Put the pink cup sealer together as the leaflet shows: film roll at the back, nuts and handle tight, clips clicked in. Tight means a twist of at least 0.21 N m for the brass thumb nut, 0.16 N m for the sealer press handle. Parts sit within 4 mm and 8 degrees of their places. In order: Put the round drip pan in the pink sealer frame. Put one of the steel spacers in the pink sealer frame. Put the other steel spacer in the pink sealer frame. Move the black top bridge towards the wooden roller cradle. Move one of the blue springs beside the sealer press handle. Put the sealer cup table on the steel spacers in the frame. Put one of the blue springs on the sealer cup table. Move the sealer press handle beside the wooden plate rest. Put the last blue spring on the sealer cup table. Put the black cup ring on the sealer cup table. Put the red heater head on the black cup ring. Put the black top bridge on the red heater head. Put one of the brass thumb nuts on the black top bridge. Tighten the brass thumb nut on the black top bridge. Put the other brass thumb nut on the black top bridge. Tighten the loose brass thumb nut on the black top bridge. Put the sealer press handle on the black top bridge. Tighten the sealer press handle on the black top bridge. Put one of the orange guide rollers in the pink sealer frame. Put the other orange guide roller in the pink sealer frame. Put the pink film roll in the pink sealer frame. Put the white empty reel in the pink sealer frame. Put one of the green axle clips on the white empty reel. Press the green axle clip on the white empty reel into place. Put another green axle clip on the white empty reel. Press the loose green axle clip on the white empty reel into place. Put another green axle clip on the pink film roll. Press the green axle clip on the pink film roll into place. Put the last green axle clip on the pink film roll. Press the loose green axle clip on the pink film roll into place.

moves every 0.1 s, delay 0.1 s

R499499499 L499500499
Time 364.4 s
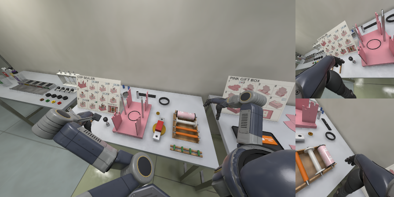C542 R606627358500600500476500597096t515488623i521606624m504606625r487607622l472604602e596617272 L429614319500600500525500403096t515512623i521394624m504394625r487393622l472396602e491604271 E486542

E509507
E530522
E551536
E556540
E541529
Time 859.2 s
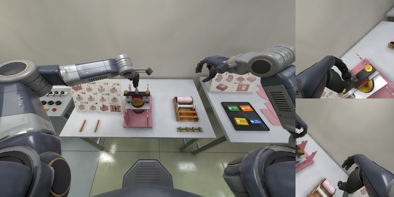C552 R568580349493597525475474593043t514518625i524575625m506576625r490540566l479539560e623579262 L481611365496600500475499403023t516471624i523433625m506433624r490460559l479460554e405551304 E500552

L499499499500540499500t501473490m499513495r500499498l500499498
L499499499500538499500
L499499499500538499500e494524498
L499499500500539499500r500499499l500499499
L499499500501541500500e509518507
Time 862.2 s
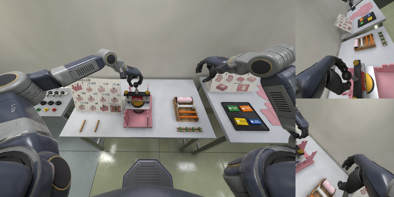C552 R568580349493597525475474593043t514518625i524575625m506576625r490540566l479539560e623579262 L480611365498600502422500437035t515478624i523428625m506428625r490460563l479461557e399554300 E500552

L500499499500464500500r500500502
L501499499500464500500r500500502l500500502e513484507
L500500499500461500500
L500499499500458500500r500500501
L500499499501455500500
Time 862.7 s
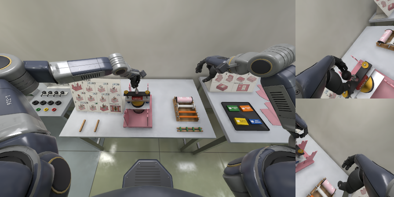C552 R568580349493597525475474593043t514518625i524575625m506576625r490540566l479539560e623579262 L480611365497600500483499402035t515478624i523428625m506428625r490459566l478461559e407543304 E500552

L500500500500450500500e541494521
L500499500500447500500
L500499499500447500500e548503519
L500500498499455501500
L499500498499466501500
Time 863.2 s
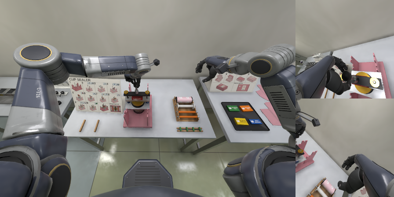C552 R567580349493597525475474593043t514518625i524575625m506576625r490540566l479539560e622579262 L480611365498600498568500426035t515478624i523428625m506428625r490460566l478461560e429543314 E500552

L499500497499479500500
hold
hold
hold
L499500499
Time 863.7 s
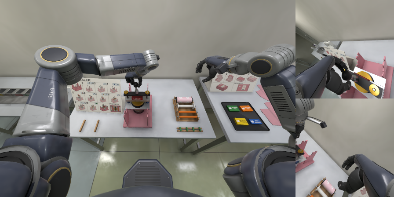C552 R567580348493597525475474593043t514518625i524575625m506576625r490540566l479539560e622579262 L481611365498600497580500440035t515478624i523428625m506428625r490460566l478461560e434545315 E500552

hold
hold
L499500500
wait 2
L499500499
hold
Le498514502
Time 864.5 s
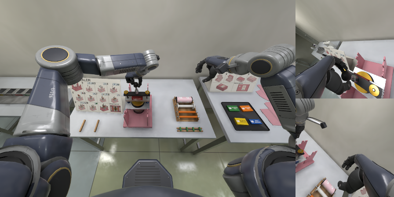C552 R567580348493597525475474593043t514518625i524575625m506576625r490540566l479539560e622579262 L481611365498600497580500440035t515478624i523428625m506428625r490460566l478461560e434545315 E500552

Le497523503
Le497522502
hold
hold
hold
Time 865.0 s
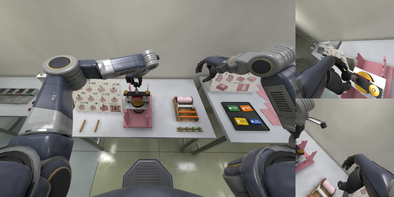C552 R567579348493597525475474593043t514518625i524575625m506576625r490540566l479539560e623579262 L481611365498600497580500440035t515478624i523428625m506428625r490460566l478461560e433553316 E500552

hold
L499499498500501500500t500494500i500507500m500507500
L499499498500502500500t500499500i500502500m500501500
L498499499501503500500t501489498i500505499m500505499r500500499l501500499
L499499499501506500500t500497501i500505500m500505500r500500501l501500500
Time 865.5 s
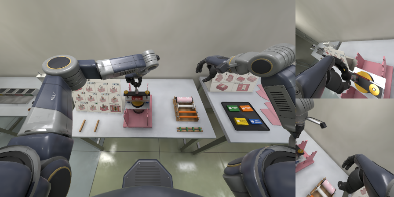C552 R567579348493597525475474593043t514518625i524575625m506576625r490540566l479539560e622579262 L481611365498600498578500438028t515474624i523432625m506431625r490460566l478461559e432552316 E500552

L499499499500516500500t500503501i500504501m500504501
L498499499500527500500t500496499i500502499m500502499r500501500
L498500498500539500500t501482495i499506498m499506497r500500497l500500498e463496488
L499500498500548499500t503470490i498511496m499510495
L499500498500552499500t502471489i498512496m500511495r500500497l501500497e454501479
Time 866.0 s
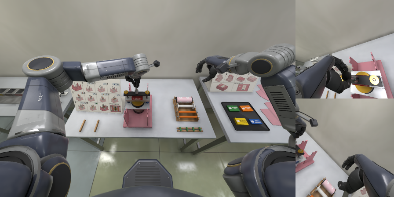C552 R567580349493597525475474593043t514518625i524575625m506576625r490540566l479539560e622579262 L481611365497600499531500405024t516472624i523434625m506434625r490460564l479461558e417551311 E500552

L498500499500552500500t502470489i498515496m500514495r500500497
L498499499500547500500i499516495l501500498e467506480
L498499500500543499500r500500497l500500498e475505483
L499500500500540499500i498516495r500500497l500500498
L499500499500538499500
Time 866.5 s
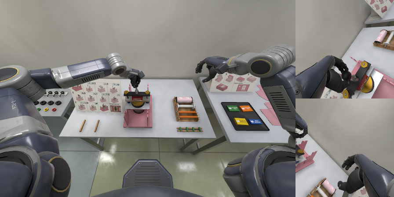C552 R568580349493597525475474593043t514518625i524575625m506576625r490540566l479539560e623579262 L480611365497600501447499415023t516472624i524434625m506434625r490460560l479461555e401554301 E500552

L499500500500538499500i497515495r500499497l500499498e495522497
L499500500500539499500
L499500499500541500500e510520507
L499500500500543500500t501471488r500499499l500499498
L499500500500547500500e529511519
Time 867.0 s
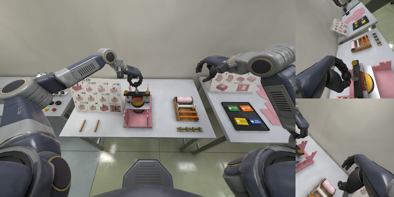C552 R568580349493597525475474593043t514518625i524575625m506576625r490540566l479539560e623579262 L480611365499600503403500474023t516472624i524434625m506434625r490459557l479459552e403566303 E500552

L499500500500551500500
L499500500500553500500t500471489m500514494r499499499
L499500499500550500500e557490526
L499500499500541501500
L499500499501529501500
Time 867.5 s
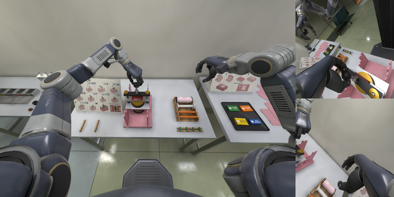C552 R567580349493597525475474593043t514518625i524575625m506576625r490540566l479539560e622579262 L480611365503600502420501560023t516471624i524433625m506434625r490458556l478459551e428564315 E500552

L499500498500515501500
hold
hold
Lt500473489i498515495r500499500
Lt500487496i499507498m500507497
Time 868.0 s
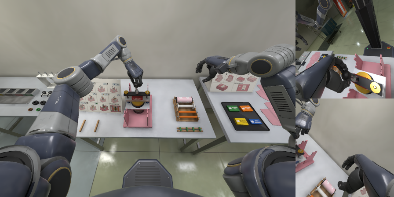C552 R567580348493597525475474593043t514518625i524575625m506576625r490540566l479539560e623579262 L480611365502600502428501570023t515471624i524434625m506434625r490458556l478459551e433563316 E500552

L499499499501499500500t501500500i500499500m500500501r500501500
L499499499501497500500t500501500i500498500m500498500r500501500
L499500499500493500500t500502500i500497500m500497500
L499500498500484500500t500503500i500497500m500497500
L498500498500472500500t500506500i500495500m500496500r500501502l500501501e464506490
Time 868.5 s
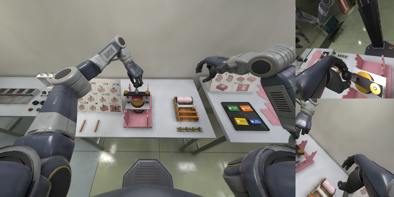C552 R567580348493597525475474593043t514518625i524575625m506576625r490540566l479539560e622579262 L480611365502600503420500560029t516475624i524430625m506430625r490458556l478459551e428564315 E500552

L498499498500460500500t499505500i500497500r500501504l500501503
L498499498500452500500t499502500i500499500m500499500l501502506e451507477
L499499498500449499500i500501500r500501506
L500499498500450499500e463492477
L500499498501454499500r500500504l500500502e473476483
